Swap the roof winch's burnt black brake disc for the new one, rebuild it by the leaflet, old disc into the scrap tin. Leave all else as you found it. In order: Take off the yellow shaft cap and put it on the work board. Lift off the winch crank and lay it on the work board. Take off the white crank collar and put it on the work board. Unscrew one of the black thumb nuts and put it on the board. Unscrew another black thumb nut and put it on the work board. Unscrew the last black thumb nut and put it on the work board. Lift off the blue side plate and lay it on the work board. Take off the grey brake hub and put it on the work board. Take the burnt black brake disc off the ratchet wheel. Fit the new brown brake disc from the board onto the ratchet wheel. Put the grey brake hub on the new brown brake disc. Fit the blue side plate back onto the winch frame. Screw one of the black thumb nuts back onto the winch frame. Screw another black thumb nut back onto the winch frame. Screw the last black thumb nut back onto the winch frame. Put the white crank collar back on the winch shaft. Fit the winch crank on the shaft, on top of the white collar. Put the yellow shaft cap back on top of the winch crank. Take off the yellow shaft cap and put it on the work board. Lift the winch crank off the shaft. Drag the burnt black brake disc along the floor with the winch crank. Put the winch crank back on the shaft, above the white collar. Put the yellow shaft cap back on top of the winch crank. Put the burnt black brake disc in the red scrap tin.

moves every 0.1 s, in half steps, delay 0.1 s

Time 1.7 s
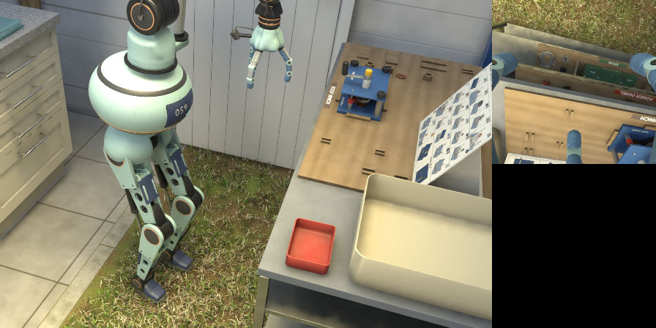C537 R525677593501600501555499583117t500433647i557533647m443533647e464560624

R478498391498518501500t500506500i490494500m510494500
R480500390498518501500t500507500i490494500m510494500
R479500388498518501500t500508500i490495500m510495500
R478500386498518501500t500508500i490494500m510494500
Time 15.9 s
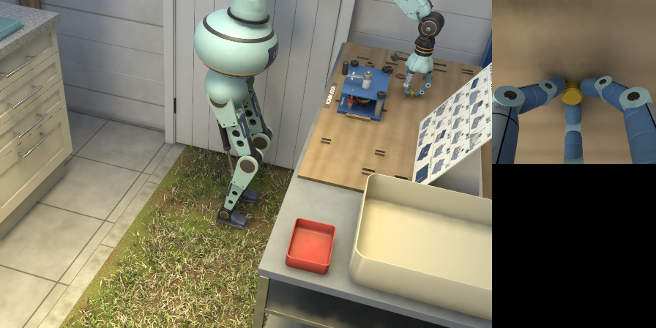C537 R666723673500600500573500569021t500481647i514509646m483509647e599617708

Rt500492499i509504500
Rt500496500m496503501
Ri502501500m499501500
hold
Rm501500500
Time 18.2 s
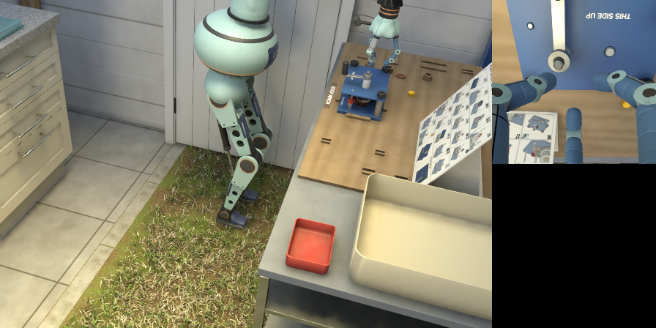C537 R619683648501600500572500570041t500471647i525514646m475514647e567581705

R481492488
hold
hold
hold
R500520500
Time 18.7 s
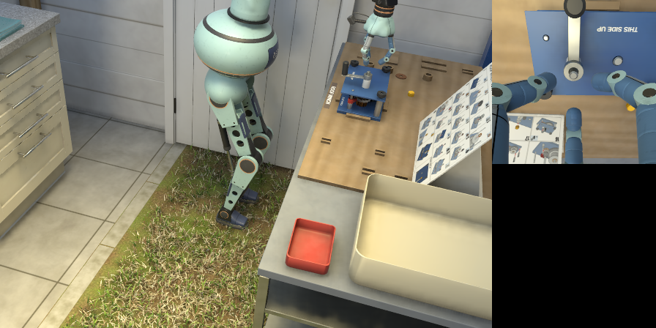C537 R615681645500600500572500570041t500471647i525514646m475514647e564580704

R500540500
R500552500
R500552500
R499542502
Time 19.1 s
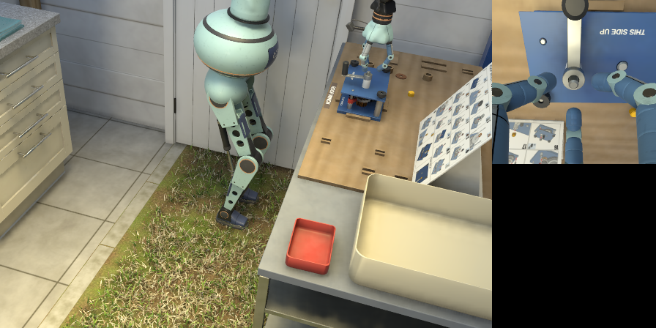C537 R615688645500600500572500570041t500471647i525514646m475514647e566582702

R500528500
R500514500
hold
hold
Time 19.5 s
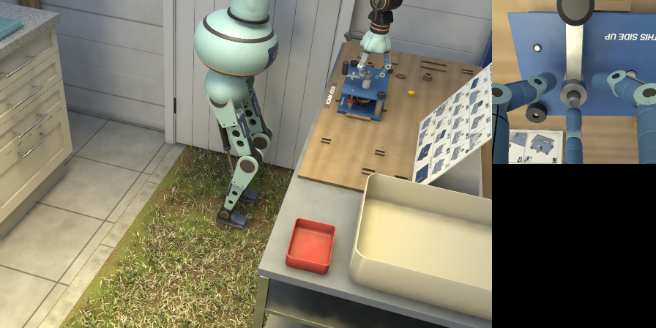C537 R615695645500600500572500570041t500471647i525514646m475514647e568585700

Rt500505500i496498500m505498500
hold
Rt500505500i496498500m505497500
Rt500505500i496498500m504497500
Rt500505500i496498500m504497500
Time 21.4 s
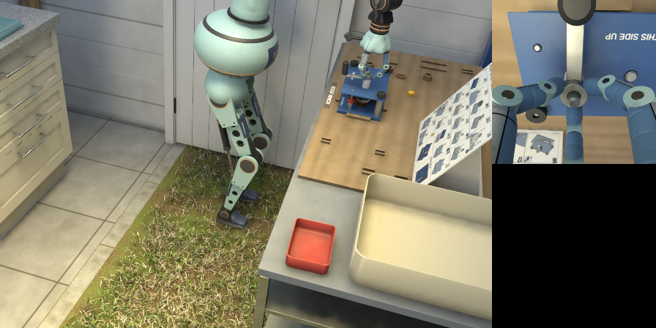C537 R615695645500600500572500570021t500481646i516510646m484510646e568585700

R500476503m517489491
R499454504
R500442513500506500500i485490491
R501448531500516500500t500517492i483489490m519488489
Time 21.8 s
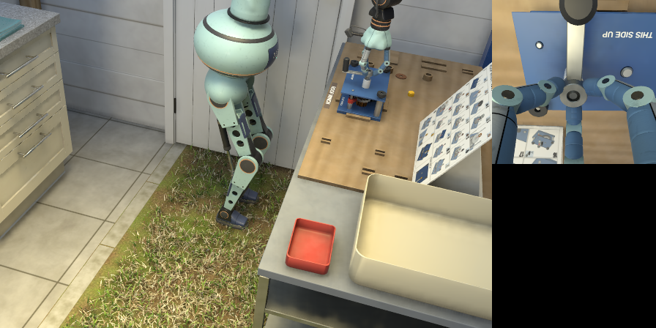C537 R615690646500600500572500570021t500481646i515510646m484509646e566583702

R503472565499534502500t500515493i485490491m517489490
R504500596500548503500t500516493i484490491m518489490
R503516611502556501500t500518492i482489489m520487488
R503524611500558500500t500520490i480487487m522486486
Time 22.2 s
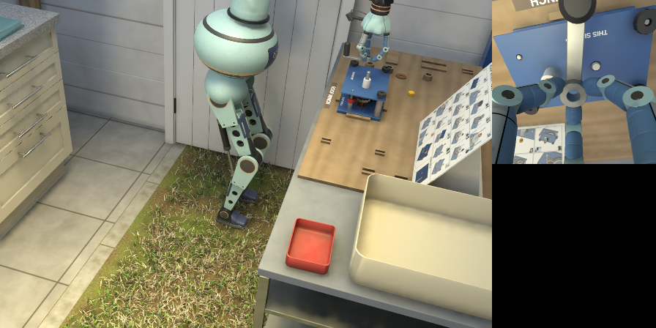C537 R616684659500600499586501551021t500481647i515509646m484509646e564576711

R503528611500558500500i479486486m523486485
R503528614502558501500
R504528612502558501500
R504530609503558500500
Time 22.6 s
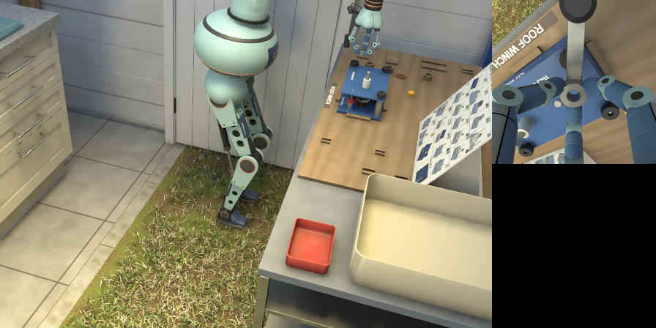C537 R616690684499600499600501510021t500481647i515509646m484509646e563571722

R504534609501558498500
R503536611500558500500
R503538611502558501500
R503544604503558500500
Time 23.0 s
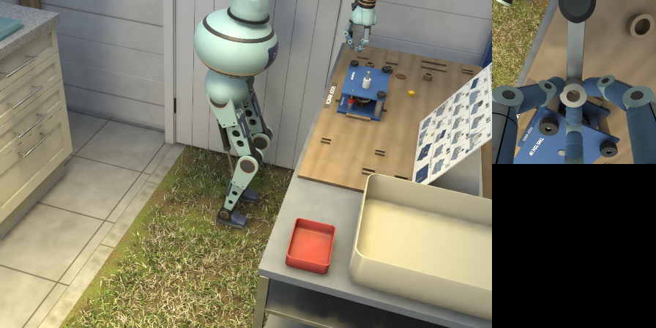C537 R617698708499600499594500467021t500481647i515509646m484509646e565569731

R502560585501556498500
R502574562501550498500
R501576531503532500500t500520489m522485486
R500570510
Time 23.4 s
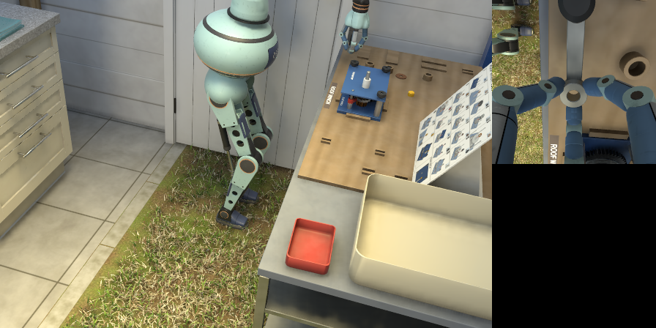C537 R617710727500600499573500432020t500481647i515509646m484509646e573574736

R500550500
R500532500
R500514500
hold
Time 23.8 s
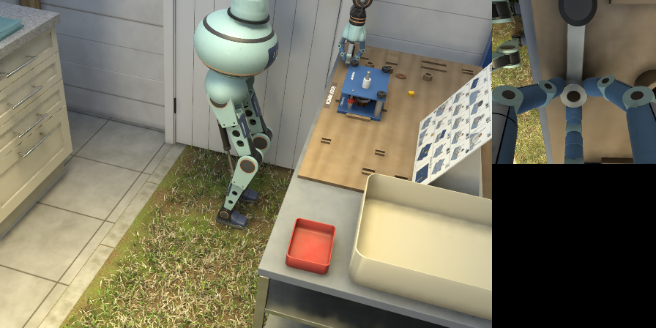C537 R618722728499600500570501428020t500482646i515510646m484509646e582581735

hold
hold
hold
R501502498
hold
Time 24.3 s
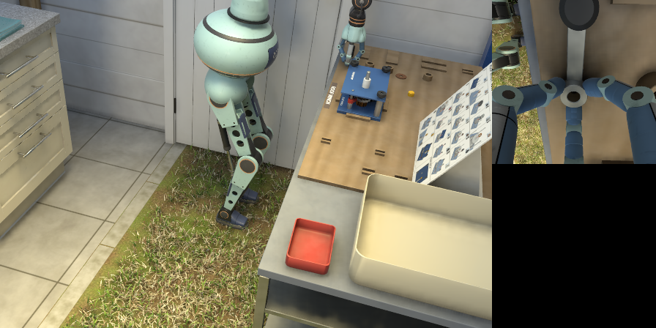C537 R618723728500600501570501428020t500482646i515510646m484509646e582581734

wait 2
Rt500510496i489492494m512491494
Rt500501500i499500500m501500500
Rt500498500i502501500m498501500
Rt500496500i503502500m497502500
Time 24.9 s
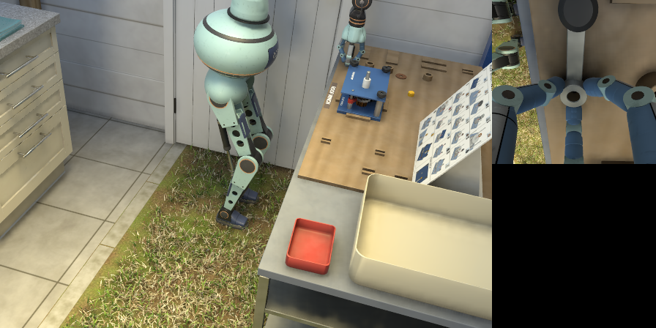C537 R618723728500600501570501428023t500481647i516510646m483510647e582581734

Rt500491499i508504500m492504499
Rt500491499i509504500m493504499
Rt500494500i506503501
Rm498501500
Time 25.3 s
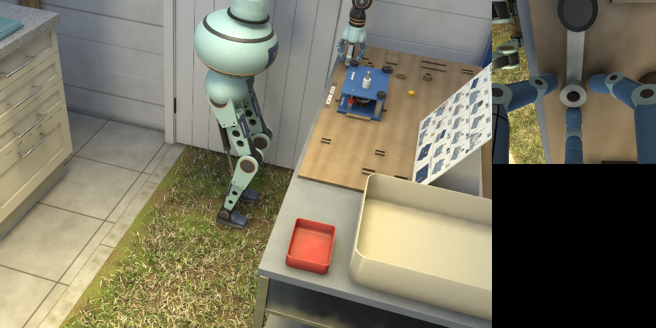C537 R618723728500600501570501428039t500472646i523514646m476514646e582581734

Ri501500500
Rt500501500
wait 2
R500478500
R501450498498502499500
R500424487498508499500
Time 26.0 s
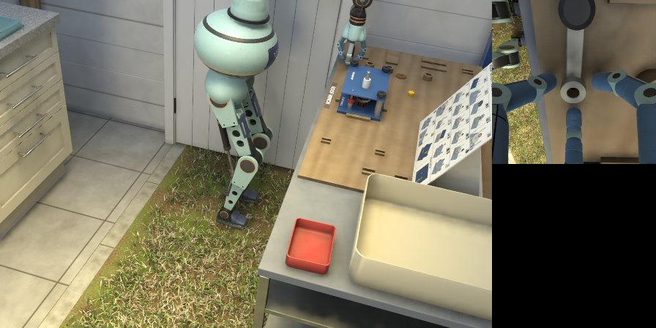C537 R618721728500600501570501428042t500471646i525514646m475514646e581580735

R498412470500514500500
R498424438499520502500
R498442408499522502500
R497454389502522501500
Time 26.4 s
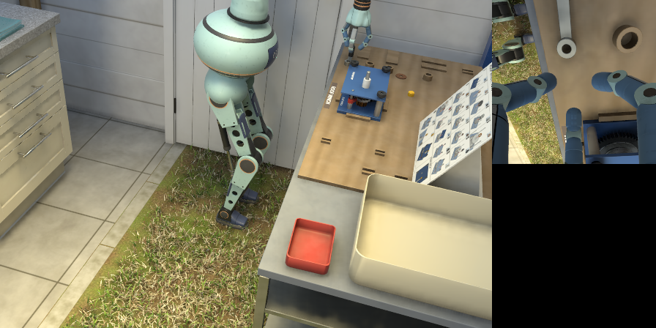C537 R617703718500600499561499420042t500472646i525514646m475514646e568571734

R498458385500522500500
R497462386499522502500
R497466386499522502500
R498468382497522500500
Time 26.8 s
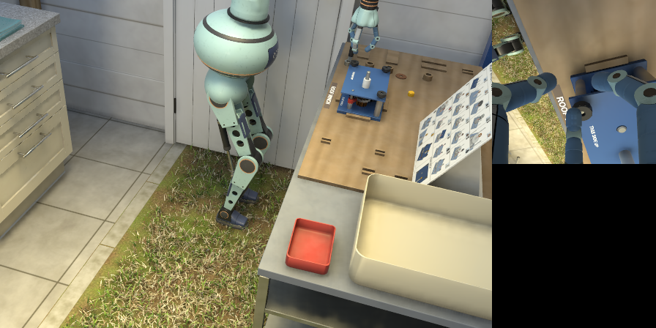C537 R617694693500600501547501412042t500472646i525514646m475514646e564570726

R498470382497524500500
R497472384499522502500
R495474385499522502500
R497472386497522500500
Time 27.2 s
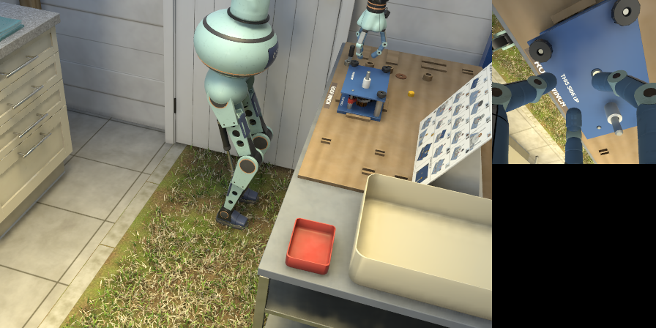C537 R616687668500600501531501405042t500472646i525514646m475514646e563573716

R498474395498520499500
R497480419498516499500
R499488446499510502500
R500494474499504502500
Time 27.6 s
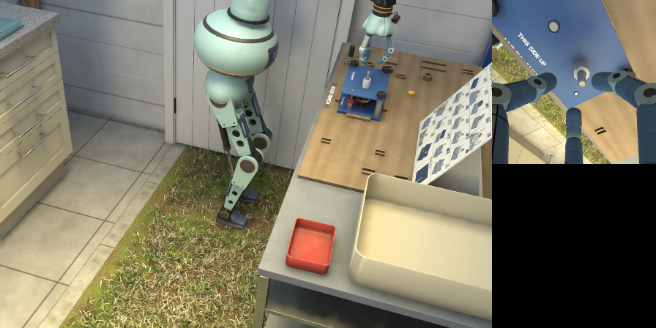C537 R615682649500600500519500402042t500472646i525514646m475514646e564579706

hold
hold
R500500500
R501504498
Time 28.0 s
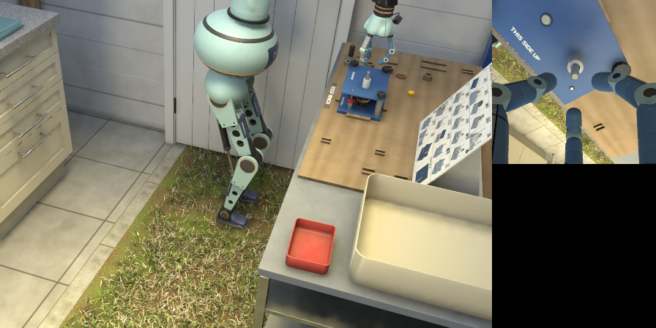C537 R615681646500600500517500401042t500472646i525514646m475514646e564580704

R501526498
R500552500
R500570500
R501572498
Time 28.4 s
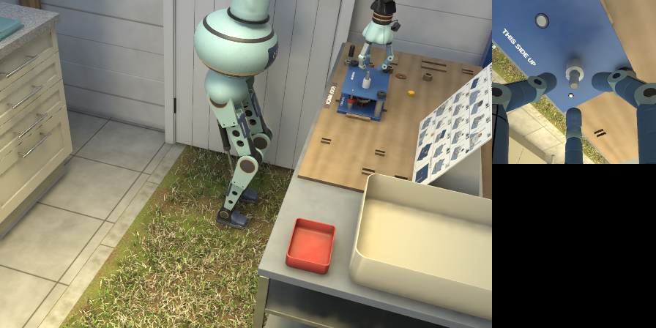C537 R615689645499600500517500401042t500472646i525514646m475514646e566582702

R500562500
R500542500
R500518500
hold
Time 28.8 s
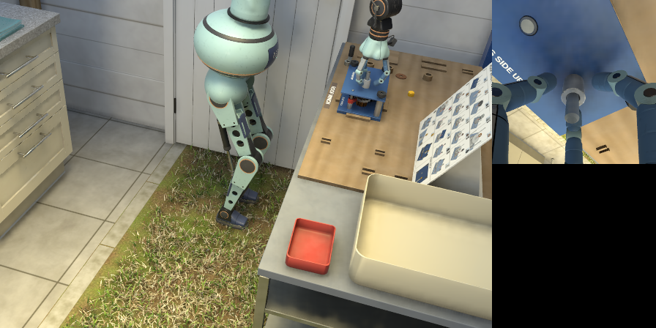C537 R616701645499600500517500401042t500472646i525514646m475514646e569587699

hold
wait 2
Rt500504500i497498500m504498500
hold
Rt500504500i497498500m504498500
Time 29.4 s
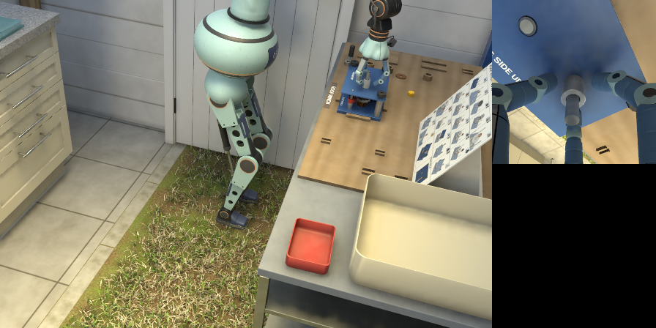C537 R616700645500600500517500401038t500473646i524514646m477513646e569587699

Rt500504500i496498500m504498500
Rt500504500m504498500
Rt500504500i496498500m504498500
Rt500504500i496498500m504498500
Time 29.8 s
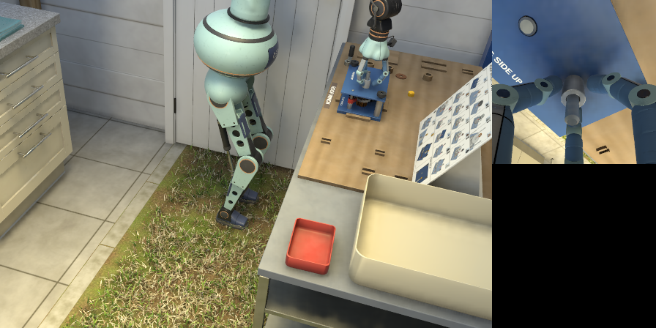C537 R616700645500600500517500401030t500478646i520512646m481511647e569587699

Rt500504500m504498500
Rt500504500i496498500m504497500
Rt500500501i496498500m504497500
Rt500499500i496498500m500500499
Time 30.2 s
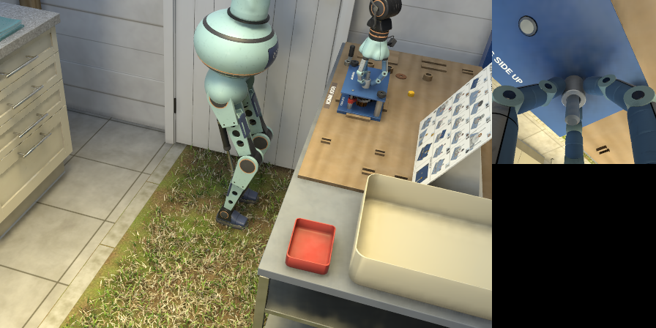C537 R615700645500600500517500401021t500482647i516510646m484509647e569587699

Rt500504498i497498498m505497497
Rt500511495i490494494m512493493
Rt500513494i488493493m515492492
hold
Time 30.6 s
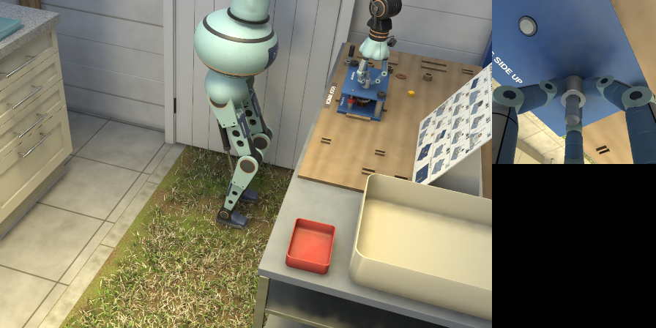C537 R616700645500600500517500401018t500483646i515509646m486509646e569587699

Rt500511495m513492493
hold
Rm512491494
hold
R500488500
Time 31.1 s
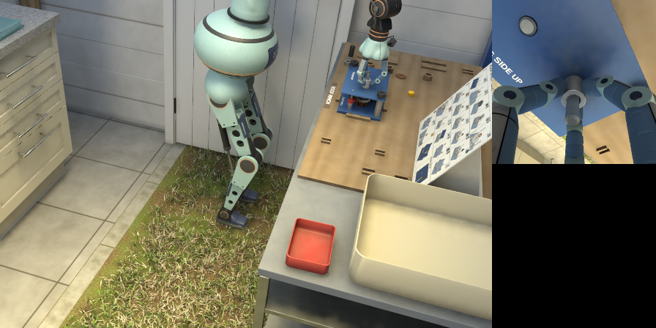C537 R616700645500600500517500401018t500483646i515509646m486509646e569587699

R500466500
R500448500
R500438500
R496436495500506500500
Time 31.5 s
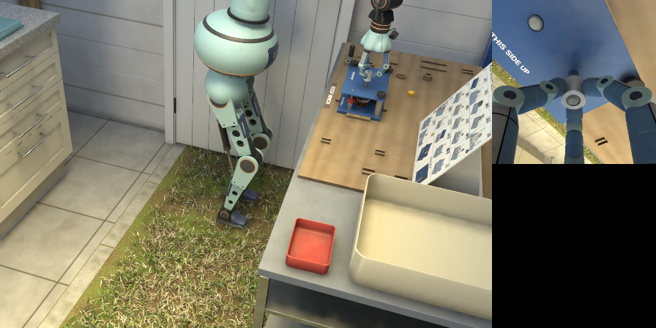C537 R615694645500600500517500401018t500483646i515509646m486509646e568585701

R490442487500514500500
R473462466500530500500i488492493m513490492
R449494438500554500500i489493494m512491493
R434524421500570500500
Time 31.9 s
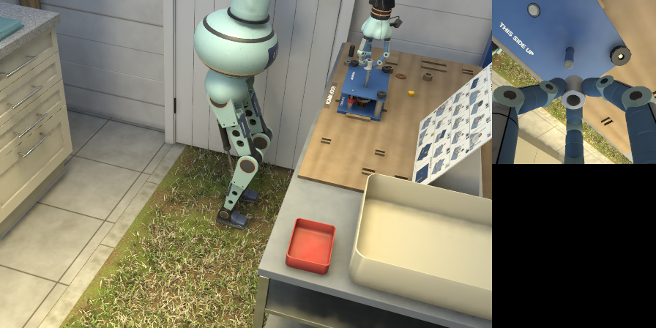C537 R611682640500600500500500400018t500483646i515509646m486509646e564581702

R429542415500576500500i488493493m513490492
R431550419500576500500t500513494i486491492m515489491
R431552419499578502500t500514493i484490491m516488489
R431552419499578502500t500515493m517488489
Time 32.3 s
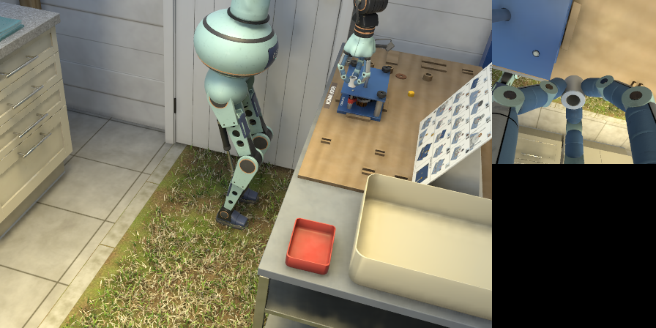C537 R596691622500600501446501416017t500483646i514508645m486508646e560587691

R433552417497576500500
R440560428497574500500
R453574443499572502500
R470580464499554502500
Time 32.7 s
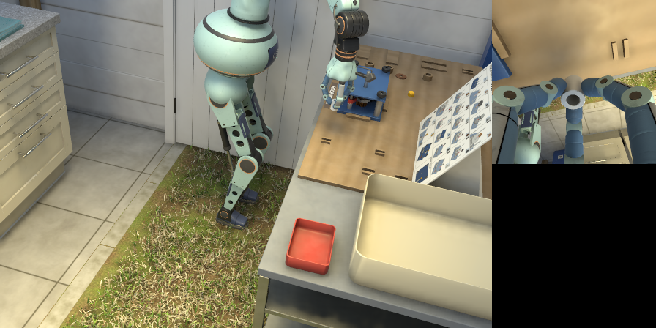C537 R584702607500600501412500453017t500483646i514508645m486508646e555598678

R487578485497526500500
R497562498497508500500
R502542501
R502524501
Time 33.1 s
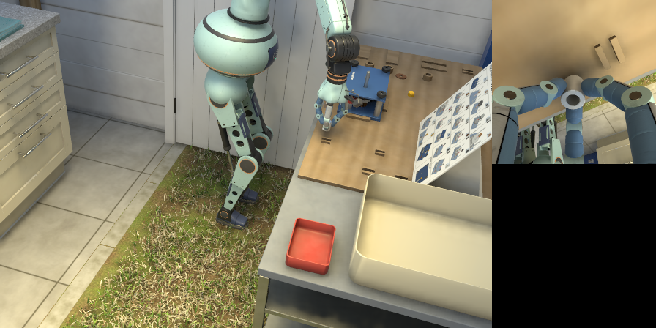C537 R580719602500600500403500477017t500483646i514508645m486508646e555609671

hold
R500502500
hold
Rm516487489
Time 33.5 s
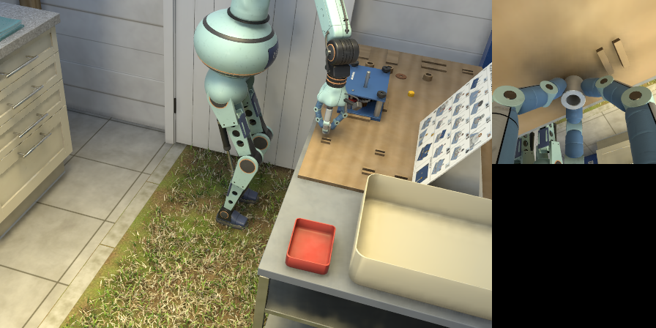C537 R580721602500600500403500477017t500483646i514508645m486508646e555610670

Rt500508497i492495496m508493496
Rt500501500i499500500m501500500
Rt500498500i502501500m498501500
Rt500496500i503502500m497502500
Rt500492500i507504500m492504500
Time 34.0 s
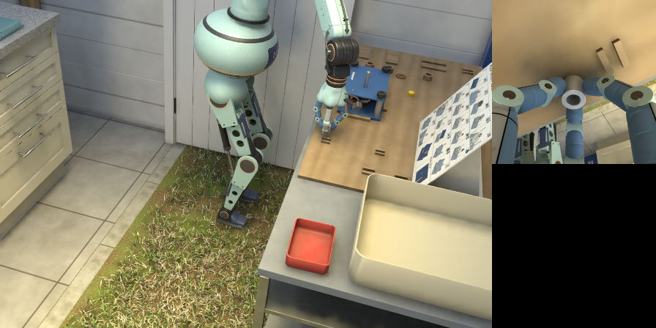C537 R580721602500600500403500477021t500481647i516509646m485509647e555610670

Rt500492500i508504500m492504500
Rt500495500i505503501m494503500
hold
hold
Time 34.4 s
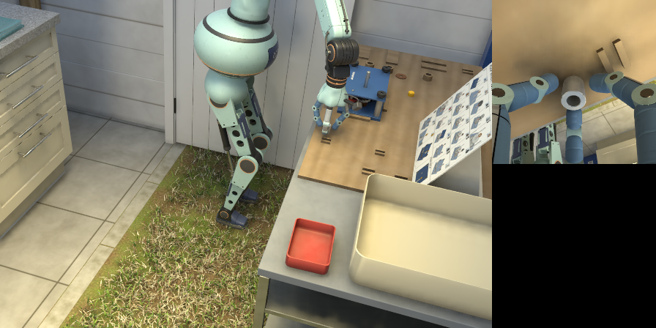C537 R580721602500600500403500477037t500473647i523513647m477513647e555610670

hold
R500478500t500499500i501500500m499500500
R502454501500502500500
R509432505500512500500
R521420512501524498500
